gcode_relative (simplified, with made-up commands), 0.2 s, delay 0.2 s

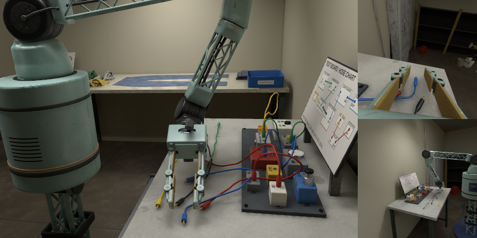R -192 -480 51, -91 -6 -42, -7 100 0, 52. Base. Camera -886 -612 501, 93 18 -31, 17 -98 -5

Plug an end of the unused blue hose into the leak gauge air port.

G91 G1 X0.6 Y-0.1 Z-11.6 A0.0 B0.0 C0.0 S21.7
